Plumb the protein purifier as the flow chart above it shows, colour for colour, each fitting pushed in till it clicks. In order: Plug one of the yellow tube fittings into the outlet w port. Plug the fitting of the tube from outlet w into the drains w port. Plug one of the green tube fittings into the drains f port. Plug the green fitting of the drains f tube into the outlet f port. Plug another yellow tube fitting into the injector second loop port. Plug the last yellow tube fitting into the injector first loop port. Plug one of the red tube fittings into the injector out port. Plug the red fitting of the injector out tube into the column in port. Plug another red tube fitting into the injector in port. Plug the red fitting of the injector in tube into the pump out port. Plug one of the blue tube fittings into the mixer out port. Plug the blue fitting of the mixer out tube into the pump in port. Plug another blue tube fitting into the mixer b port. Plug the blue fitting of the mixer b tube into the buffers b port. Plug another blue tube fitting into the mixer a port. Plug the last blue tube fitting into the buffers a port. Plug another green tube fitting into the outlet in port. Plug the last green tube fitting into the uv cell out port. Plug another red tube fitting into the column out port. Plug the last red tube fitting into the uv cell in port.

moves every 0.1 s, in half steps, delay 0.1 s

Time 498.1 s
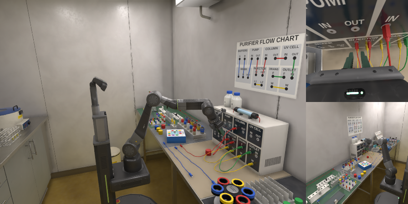C514 R611628539550585513526500404024e493566563

R422438497500482500500
R426464511500470500500
R431486522499458502500
R435504534499448502500
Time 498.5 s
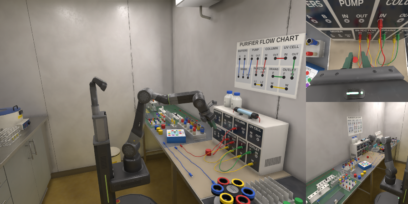C514 R597618539548585520539500408026e483562563

R435514538499442502500
R437516541500440500500
R436518542499440502500
R436518542499440502500
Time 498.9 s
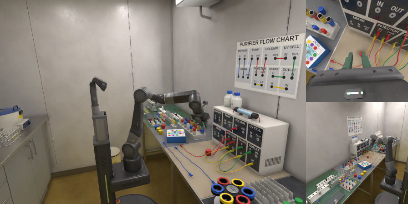C514 R583620547536586537573499431026e477560563

R437518541500440500500
R437518541500440500500
R437518541498440501500
R436518542498440501500
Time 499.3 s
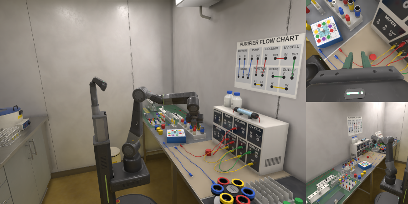C514 R568625556513586549597499475026e475560565

R436518542500442500500
R437518541500442500500
R439520541498440499500
R442526538498444501500
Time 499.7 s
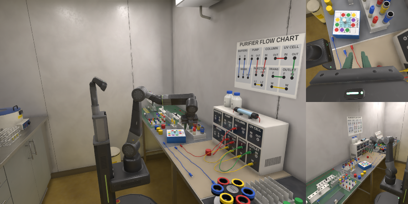C514 R556628564494586550599499513026e473559566

R447532533499452502500
R461548527500464500500
R474562518500474500500
R485564508500486500500
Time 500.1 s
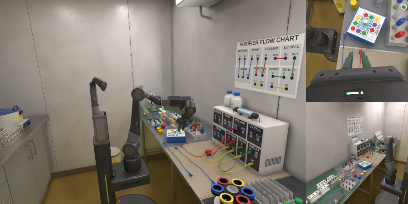C514 R545636571477587544588500547026e472559569

R495556503
R498536499
R500516500
R498506499
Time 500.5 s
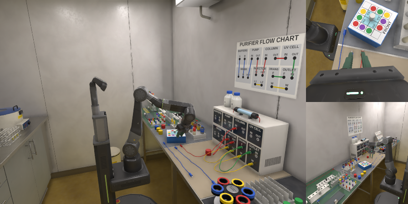C514 R544648572474587542585500553026e476560569

hold
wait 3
R499498502
R501500502
hold
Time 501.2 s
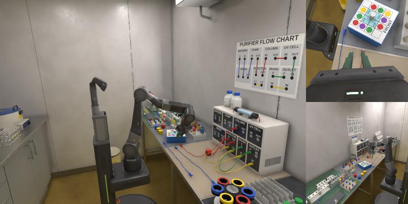C514 R544648572474587542585500552026e476560569

hold
hold
R505514505500508500500
R509530511500516500500
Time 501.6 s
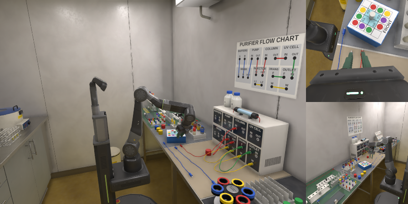C514 R544649572474587542585500552026e476560569

R513546514499524502500
R516554517500530500500
R515558514500526500500
R508554508500518500500
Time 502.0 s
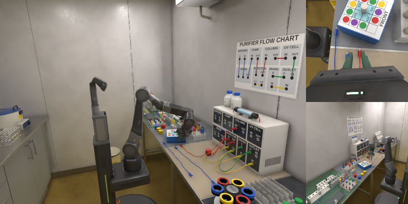C514 R547658575481587546593500537026e479561569

R505546505500510500500
R499536502
R498522501
R498510499
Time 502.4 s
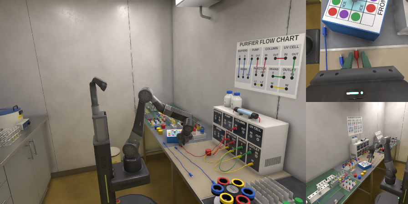C514 R548669576485587548596501529026e485562568

hold
hold
R500498500500500500474
hold
R498500501
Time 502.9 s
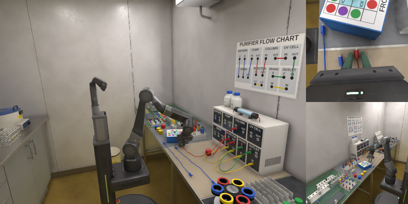C514 R548669576485587548596501529026e485562568

hold
hold
hold
hold
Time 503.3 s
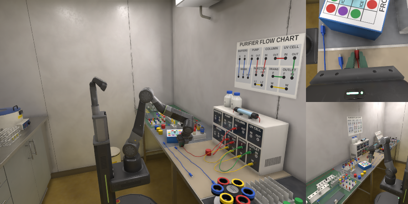C514 R548670576485587548596501529013e485562568

hold
R498484499
R498466499
R498442501
R498424501
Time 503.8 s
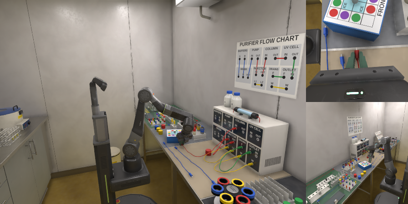C514 R548665576485587548596501529013e483562568

R500406500
R500398500500502500500
R505402495500506500500
R511412489500514500500
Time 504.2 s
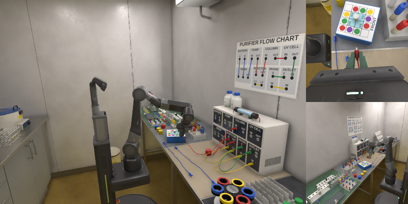C514 R549645576486587547596500528013e474559569

R525430476502526501500
R539444465502538501500
R550460456500548500500
R555468451500554500500
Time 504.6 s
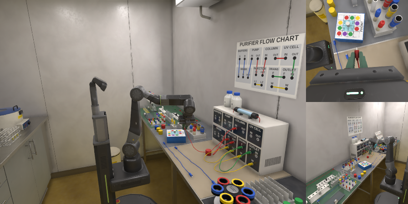C514 R555630570496587550600501506013e470558568

R558472450501558498500
R560472448499560498500
R563470451498558499500
R571470453500558500500
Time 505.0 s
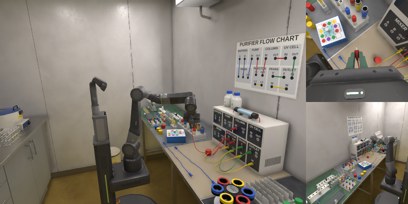C514 R568624559518587547593500464013e472559566

R579472454500558500500
R585472455499558498500
R589472456499558498500
R590470459498558499500
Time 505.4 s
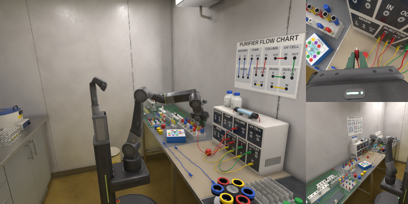C514 R588617548537587533566500424013e480561564

R590474461500556500500
R586482466501552498500
R577496476501540498500
R566506487498528499500
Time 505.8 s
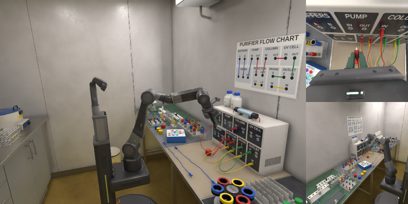C514 R605614541546587518536500407013e489564563

R549512497498516499500
R532514503501508498500
R515510504
R505504504
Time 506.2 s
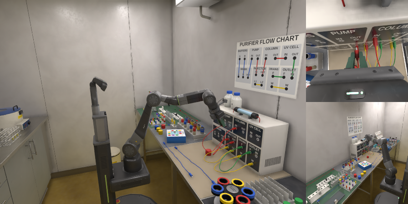C514 R615617540548587513526500403013e499568563

R501500502
hold
hold
hold
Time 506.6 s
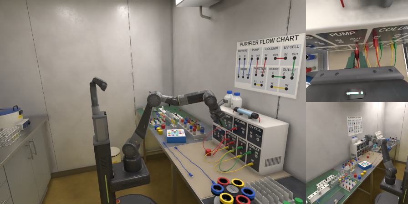C514 R616617540548587513526500403013e500569563

hold
hold
R495496503
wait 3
R508500502498500499500
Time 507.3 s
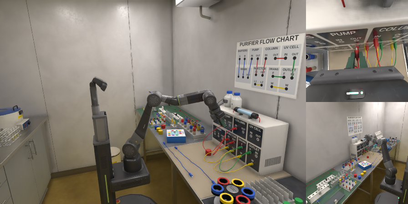C514 R616617540548587513526500403013e500569563

R516500502
R519502505
R519500505500498500500
R517498507
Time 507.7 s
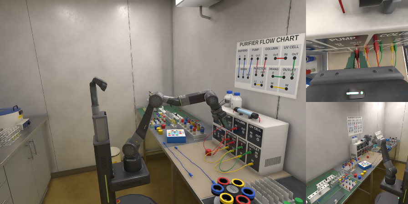C514 R620618541548587513527500404013e504571563

R513496504
R511498505
R511498505
R515498506501502496500
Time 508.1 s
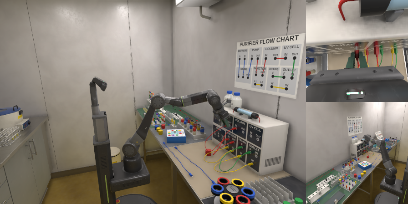C514 R622618542547587513527500404013e506573563

R519498505
R521500506500500494500
R527500508
R531500509500500492500
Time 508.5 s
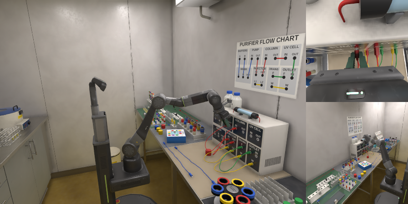C514 R623618542547588513527500404013e508574563

R533500509
hold
hold
hold
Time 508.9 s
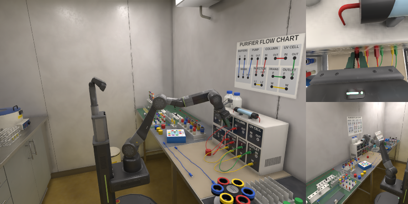C514 R624618542546588513527500404013e510575563

hold
R513500506
R501502502503500490510
R498500501
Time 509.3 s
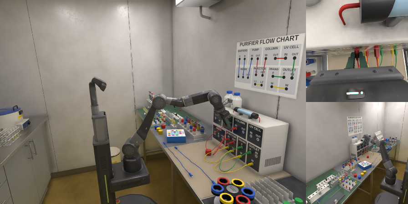C514 R624618542547587513527499404013e509574563

R499500502502500494500
hold
hold
hold
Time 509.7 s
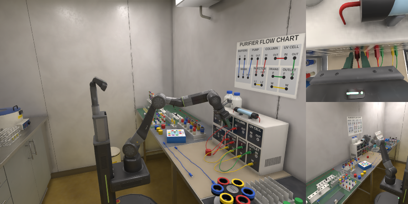C514 R624618542549586513527500404023e507573563

hold
hold
R496498501
hold
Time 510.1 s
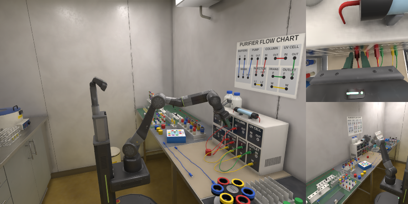C514 R624618542549586514527500404023e506573563

hold
R492488500
R482478499
R463466498500496500500
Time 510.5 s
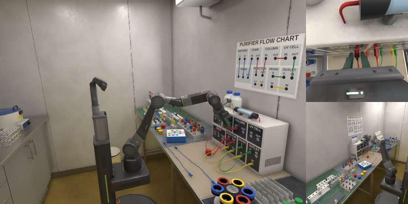C514 R623617542549586514527500404023e506572563

R444462499500488500503
R427472509500476500500
R414488520500464500500
R405506528500452500500
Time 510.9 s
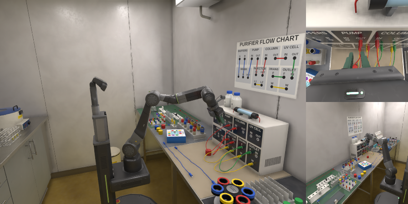C514 R608611543547586522543500410026e493566563

R402520533500444500500
R402528537500442500500
R402530539498440501500
R401530541498440501500
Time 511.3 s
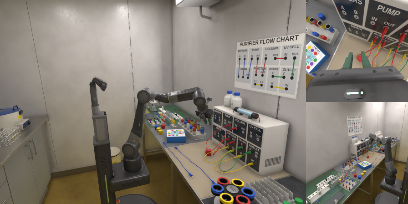C514 R590615549536586537572499431026e483562563

R402532539499440502500
R402530539499440502500
R402530539499440502500
R402530539499440502500
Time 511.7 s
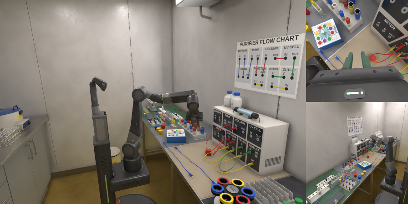C514 R569622557517586548595499469026e474559565

R402532537499440502500
R406534538498442501500
R411538535498444501500
R425548529499454502500
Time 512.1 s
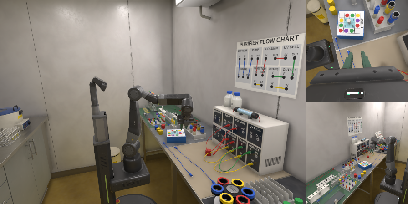C514 R546631566493587549599499517026e465558568

R444562522499466502500
R467576514500480500500
R486584506500490500500
R496578501
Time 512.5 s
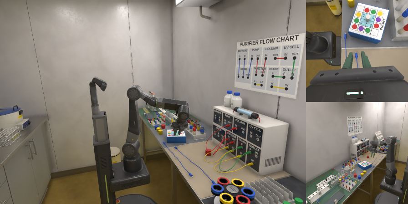C514 R538644569484586548594499533026e465558569

R498562499
R500538500
R499518502
R499506502
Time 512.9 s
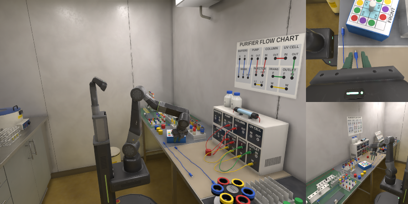C514 R538656569483586547594500534026e471559568

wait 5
R500500500
hold
hold
hold
R495512496500498500500
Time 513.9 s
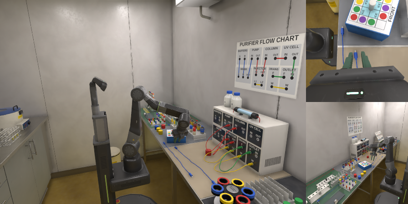C514 R538656569483587547594500534026e471559568

R493528494500496500500
R493542494500494500500
R493548496
R494542498498498499500
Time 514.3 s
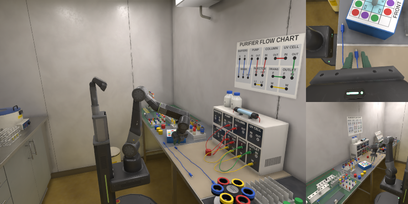C514 R537662568482586547593500536026e475559567

R496532501
R499520502
R500510500
hold
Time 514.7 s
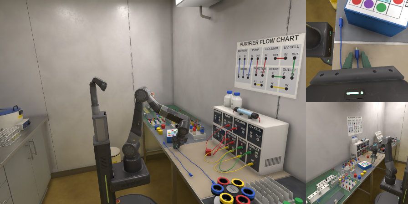C514 R537669568482587546593500537026e479560567

hold
R498500501500500500474
hold
hold
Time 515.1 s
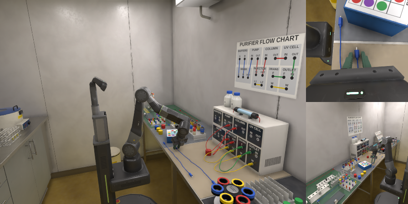C514 R537669568482587546593500537023e479561566

hold
hold
hold
R500484500
R500466500
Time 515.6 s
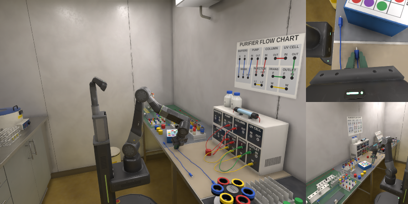C514 R537669568482587546593500537013e479561566

R498442501
R498422501
R499406502
R502400501
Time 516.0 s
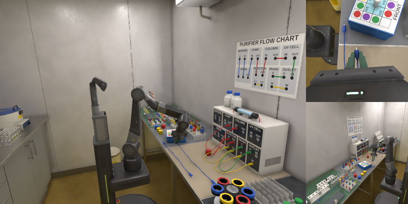C514 R537653568482587546593500537013e469558568

R507402498502506501500
R516412496502514501500
R529432492500528500500
R545452488500540500500
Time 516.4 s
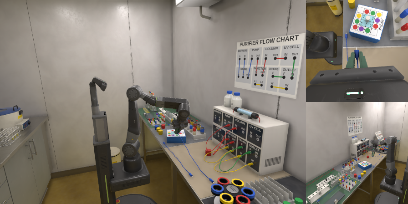C514 R541634567487587548596500527013e464557569

R552470483502548501500
R555482480500554500500
R554488478500558500500
R552490477500560500500
